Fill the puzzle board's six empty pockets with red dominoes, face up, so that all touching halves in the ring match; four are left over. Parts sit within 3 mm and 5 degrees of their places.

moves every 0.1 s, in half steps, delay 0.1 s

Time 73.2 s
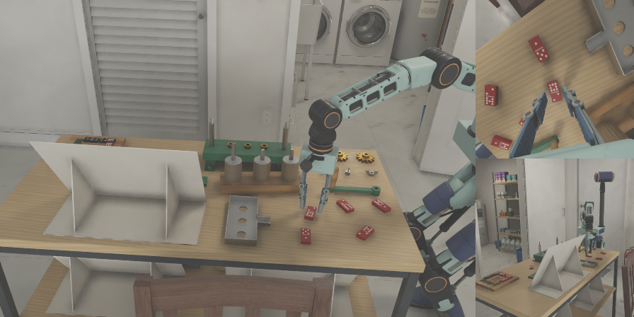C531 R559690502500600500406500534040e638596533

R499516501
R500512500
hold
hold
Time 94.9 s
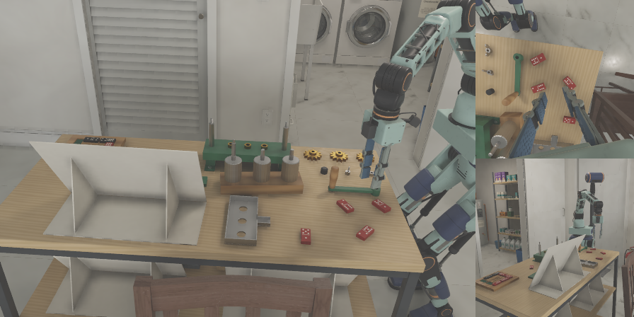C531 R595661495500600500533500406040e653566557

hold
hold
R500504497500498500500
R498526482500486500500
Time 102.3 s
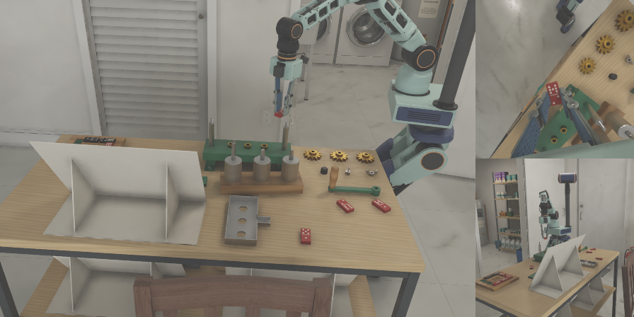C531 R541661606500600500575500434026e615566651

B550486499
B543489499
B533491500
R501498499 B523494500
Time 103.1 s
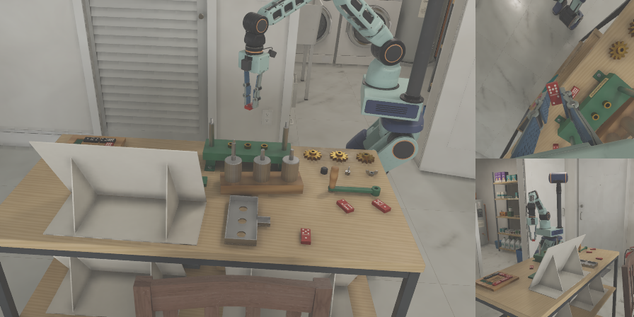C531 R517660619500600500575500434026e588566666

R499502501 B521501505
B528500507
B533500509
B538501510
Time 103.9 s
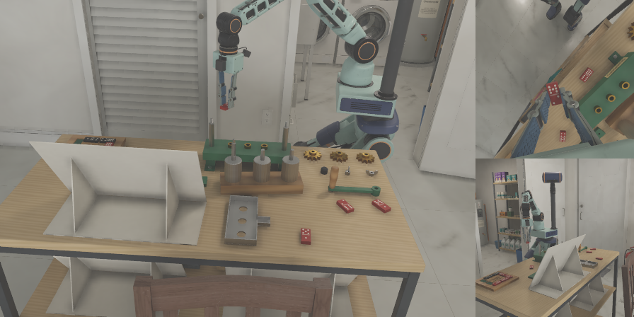C531 R492660617500600500579501439026e563566667

B562502517
B566502518
B569502518
B570502519
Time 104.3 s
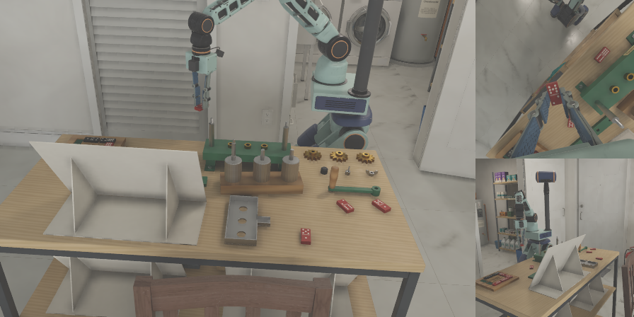C531 R468661614500600500582501443026e538566668

B570502519
B572502519
B573502520
B573502520
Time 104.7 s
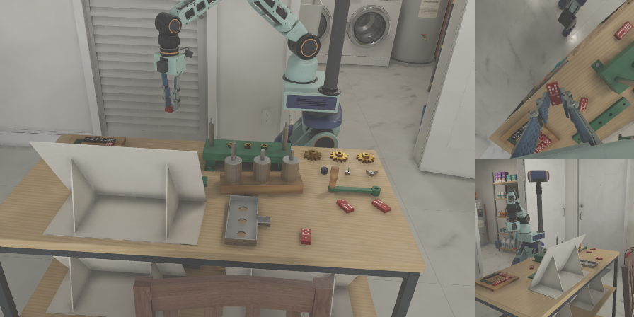C531 R442660609500600500585500447026e508566667

B573502520
B570502519
B569502518
B565502517
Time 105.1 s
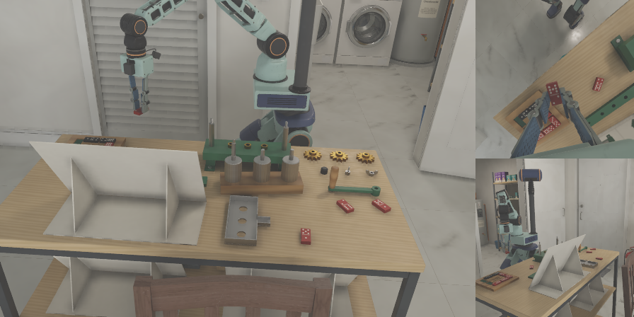C531 R415661602500600500588500453026e478566664

B562502517
B558502516
B554501514
B550501513
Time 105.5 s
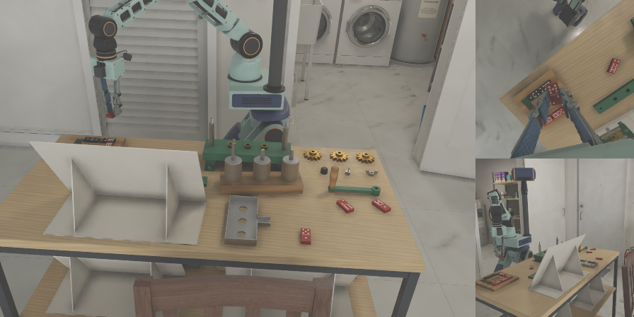C531 R393660595500600500590500457026e452566660

B544501512
B539501511
B533501509
B527500507
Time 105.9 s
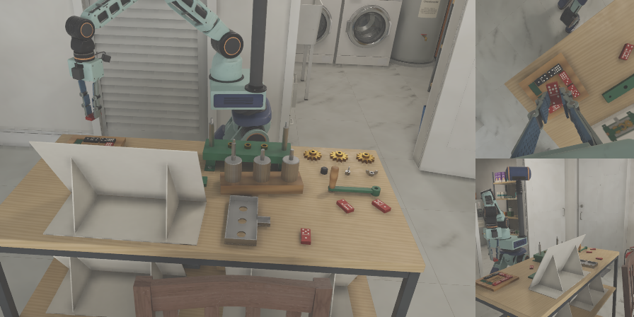C531 R378661590500600500592500460026e433566656

B521500506
B514500504
B507500502
hold
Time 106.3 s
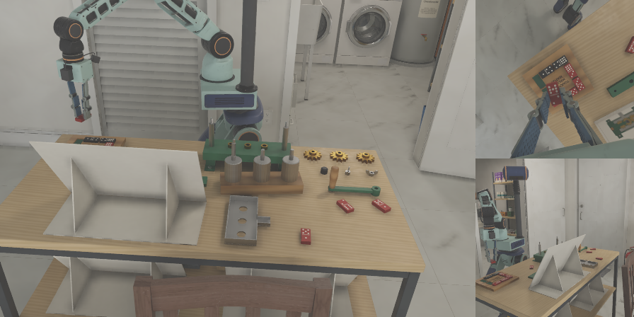C531 R371661588500600500592500462026e424566654

hold
hold
hold
R484524493500490500500
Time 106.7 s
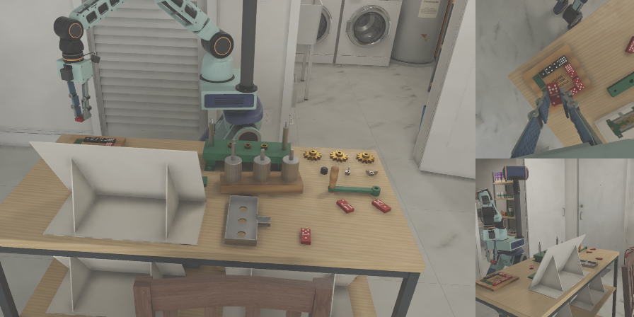C531 R372661588500600500592500462026e424566654

R467552485500478500500
R453580477501468499500
R447592474500464500500
R457588478499468501500
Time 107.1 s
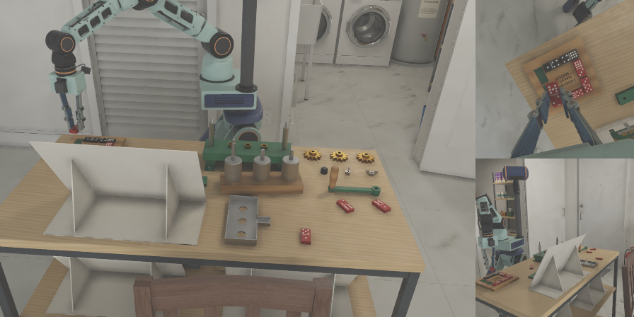C531 R364673584501600501598499479026e418575650

R472568486497476503500
R487536493497486503500
R496510499
hold
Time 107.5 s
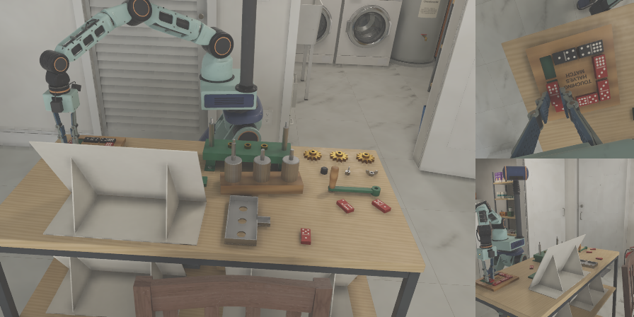C531 R359685581500600500600500494026e412588646

hold
R500508500
R501514501
R501516501
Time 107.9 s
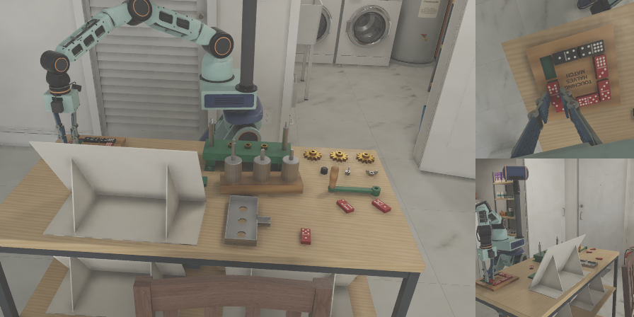C531 R359686582500600500600500494026e412588646

R500514500
R500512500
R500510500
R500506500
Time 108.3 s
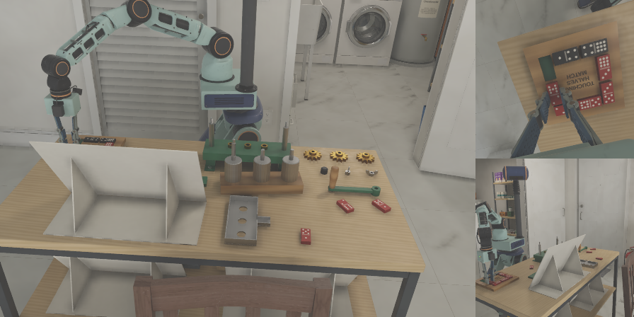C531 R359689582500600500600500494026e412589646

hold
hold
R500500500500500500514
hold
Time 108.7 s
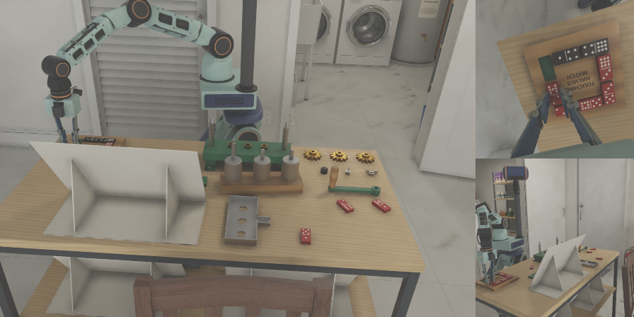C531 R359690582500600500600500494026e411589646

hold
hold
hold
hold
R499468501
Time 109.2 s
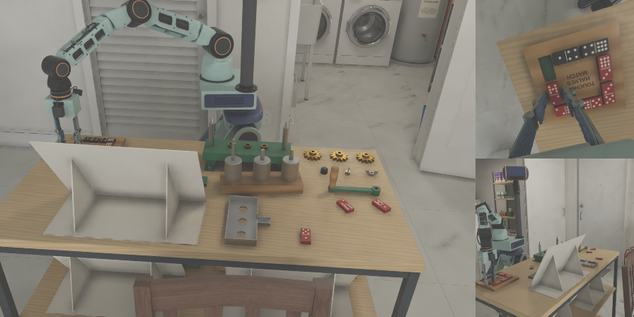C531 R359690582500600500600500494040e411589646

R496434504500498500500
R494400506500494500500
R494386509501490499500
R494380509501490499500
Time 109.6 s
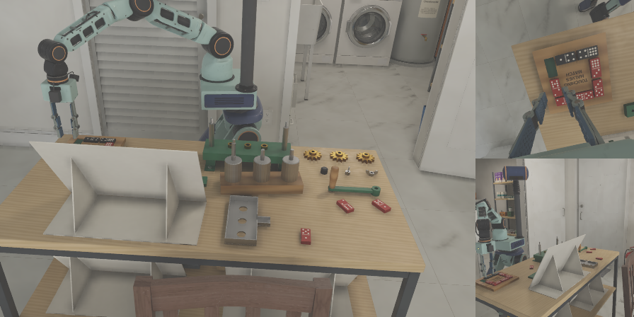C531 R358674583500600500600500497040e413584648

R493380507500490500500
R497398506500492500500
R499422504501494499500
R499458501
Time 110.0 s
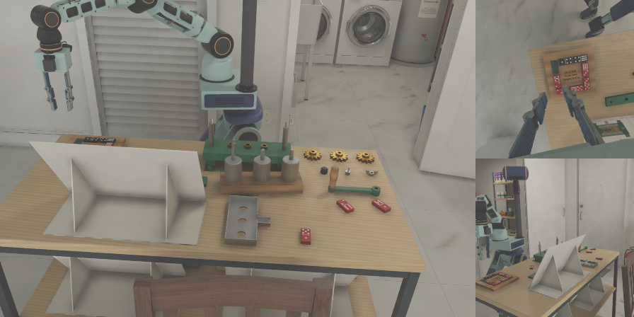C531 R357650584500600499600500504040e417577649

hold
hold
hold
hold
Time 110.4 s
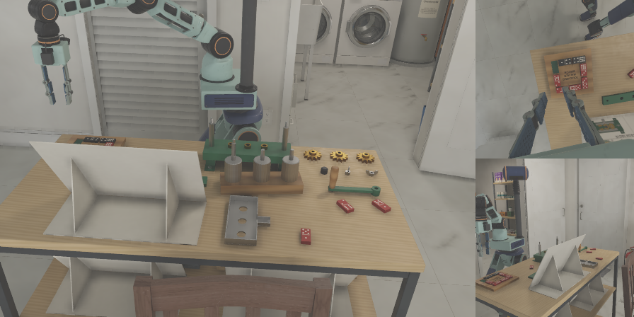C531 R357647584500600500600500504040e417578648

hold
R500500500 B498500500
B493501500
B486502501
B478502501
B470503501
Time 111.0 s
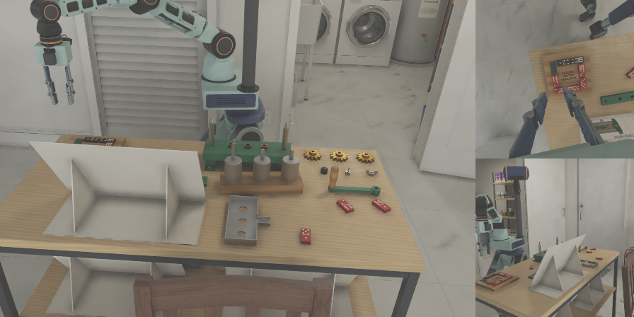C531 R360647584500600500600500504040e420578648

B463504501
B457505501
B452505502
B446505502
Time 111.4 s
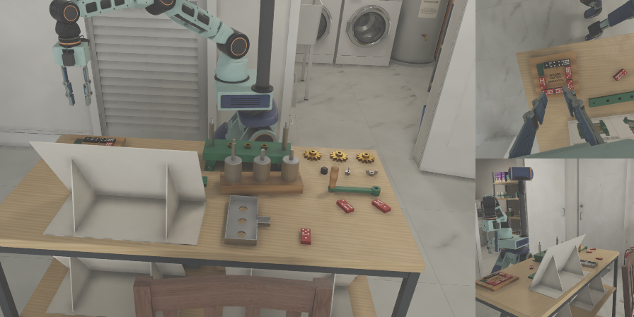C531 R376647583500600500600500505040e436578647

B441506502
B438507502
B434507502
B431507503
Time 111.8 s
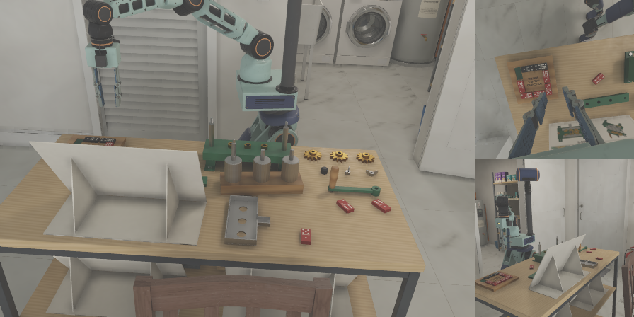C531 R401647582500600500600500505040e461578647

B430507503
B429508502
B428508502
B429508503
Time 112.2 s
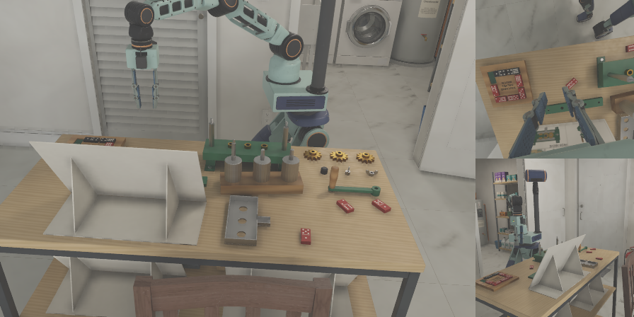C531 R433647581500600500600500506040e492578646

B431507503
B433507502
B437506502
B441506502
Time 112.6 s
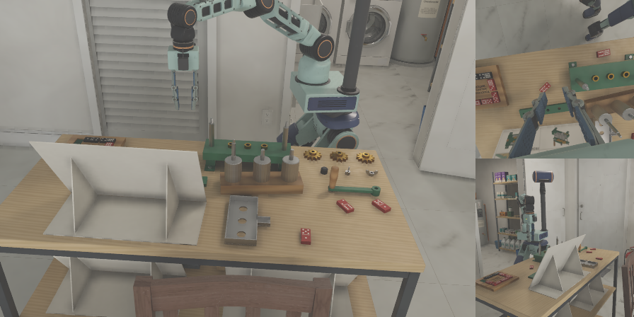C531 R464647580500600500600500507040e523578645

B445506502
B450506502
B456505502
B462504501
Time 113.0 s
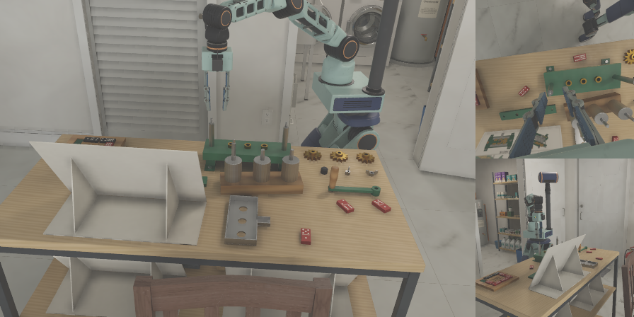C531 R489646579500600500600500508040e548578645

B470503501
B477502501
B484502501
B491501500
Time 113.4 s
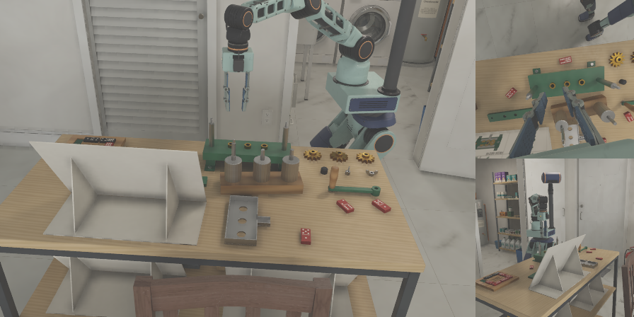C531 R504646579500600500600500508040e562578645

B494501501
B489503505
B477507510
B464510515
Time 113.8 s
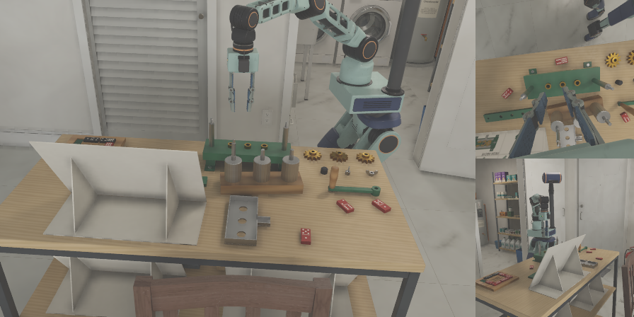C531 R508647578501600500600499508040e566578644

B454513519
B446515523
B441517525
B439517526
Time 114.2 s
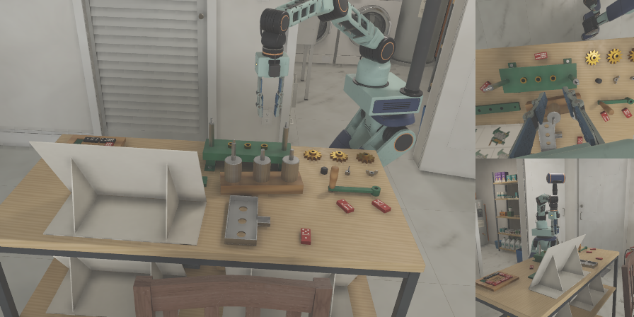C531 R533647568501600500599499514040e588578637

B439517526
B442516524
B450514521
B458512518
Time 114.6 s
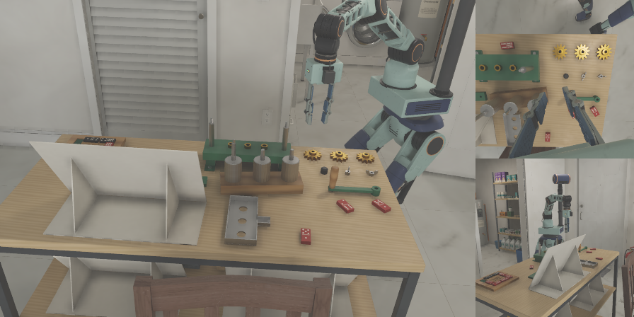C531 R571646557500600500598500522040e619578630

B468509514
B480505509
B492503504
B501505505
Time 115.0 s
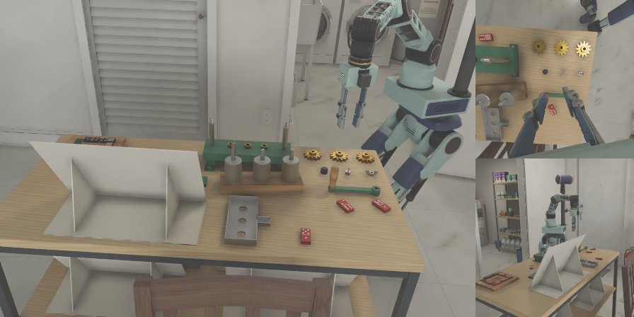C531 R591646552500600500597500526040e636578627

B504512512
B505520522
B506527529
B507530532
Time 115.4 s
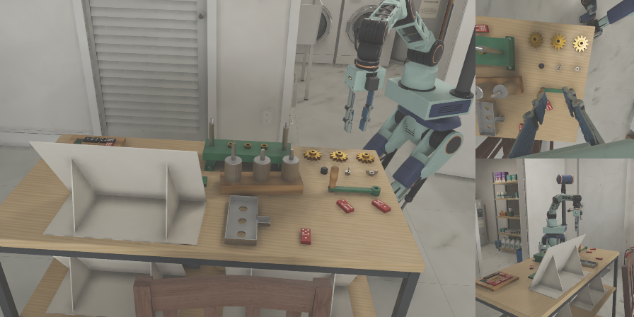C531 R596646543500600500596500529040e639578620

B507530532
B507528530
B506523525
B504516517
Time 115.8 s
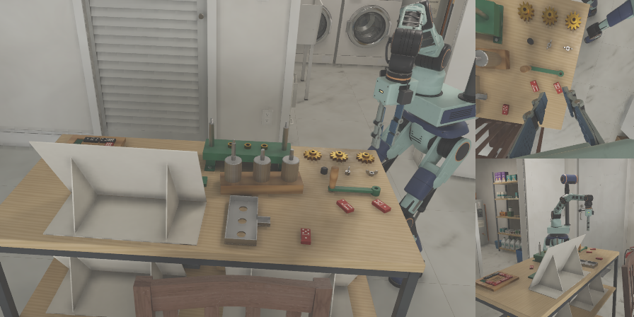C531 R611647521500600500592500538040e646578601

B501508508
hold
hold
hold
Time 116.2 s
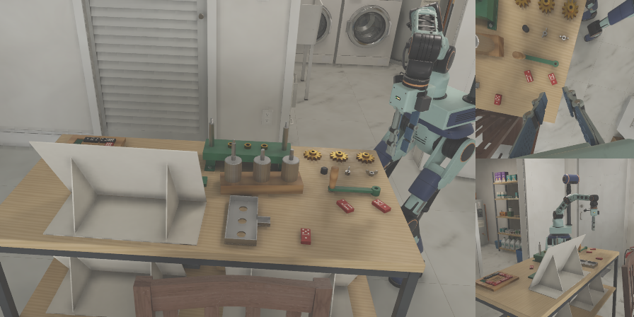C531 R617647513500600500591500541040e649578595

hold
hold
R497528500500498500500
R496558501500496500500
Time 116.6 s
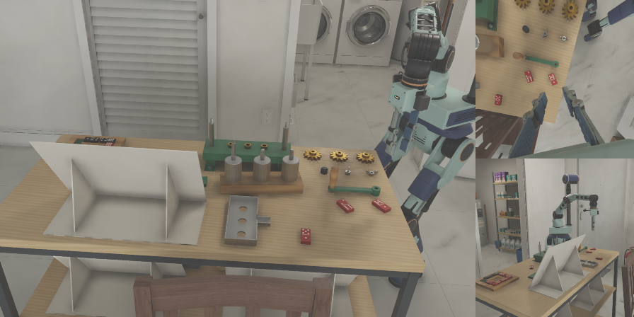C531 R616647514500600500591500541040e649578596

R492588503500492500500
R490604504500490500500
R489612503500490500500
R490610502499492501500
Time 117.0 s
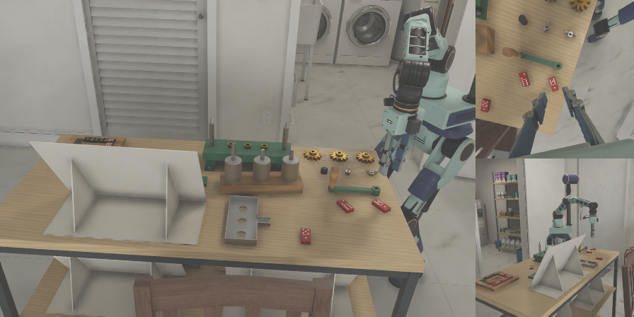C531 R615667515500600501588499547040e646581596

R492592503499492501500
R494566503
R497538503500498500500
hold
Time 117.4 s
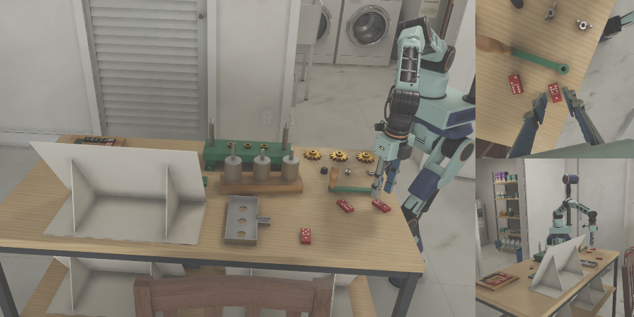C531 R613685515500600501586500551040e642588594

hold
hold
R497516500
R496530501
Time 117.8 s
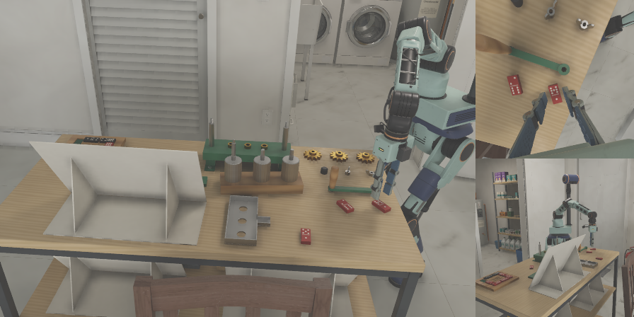C531 R613686515500600500586500551040e642588594

R496534501
R499524501
R500516500
R501512499
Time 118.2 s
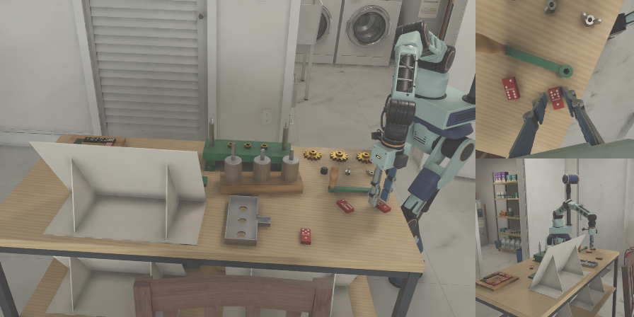C531 R613692515500600501586500551040e641591593

hold
hold
R499498501499500501460
hold
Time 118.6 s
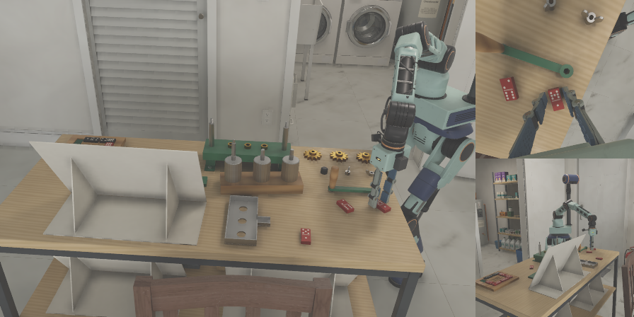C531 R613693515500600500586500551040e641592592

R500500500
hold
hold
hold
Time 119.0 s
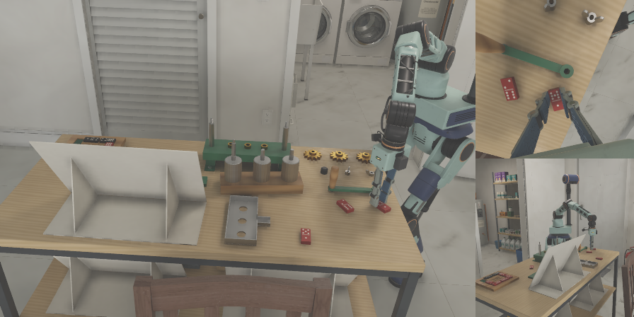C531 R613693515499600500586501551026e641591593

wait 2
R500476500501508499500
R500452500501520499500
R500440500500540500500
R500446500500560500500
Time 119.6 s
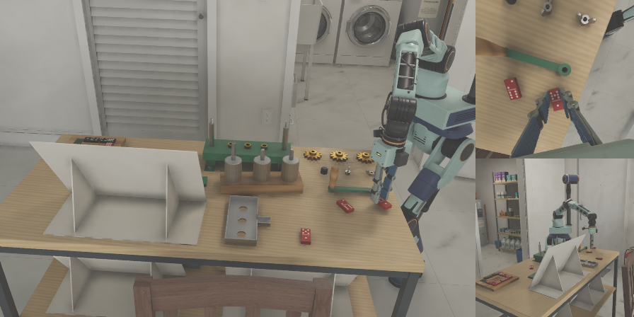C531 R613688515500600500590500544026e642589593

R500446500499568499500
R500444500500570500500
R500444500500570500500
R501446499500570500500
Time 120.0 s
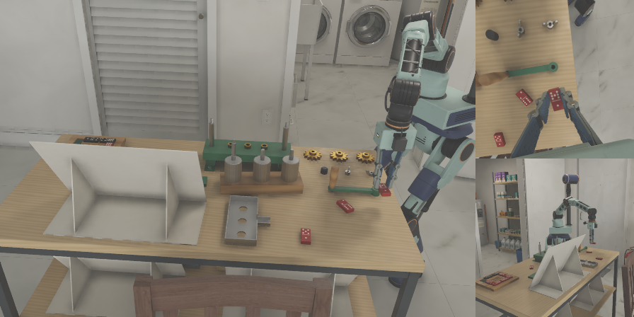C531 R613676515500600500600500498026e646583594

R499446499500570500500
R500446500500570500500
R501446499500570500500
R501444499500570500500
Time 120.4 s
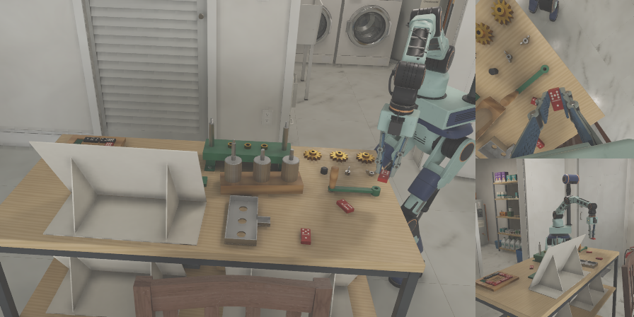C531 R613664515500600500585500448026e650579594

R500448500499570499500
R497448500499568499500
R499452501500556500500
R501460499500544500500
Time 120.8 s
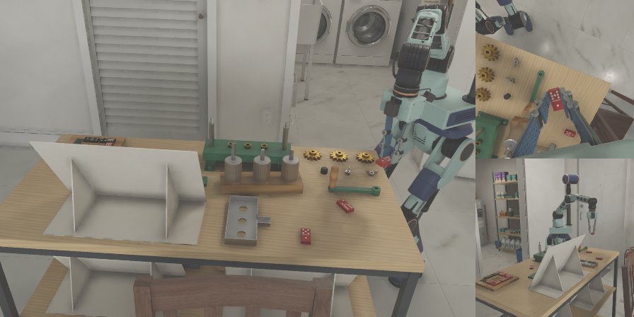C531 R612652515500600499548500412026e653577593

R501478499500524500500
R500492500
hold
hold
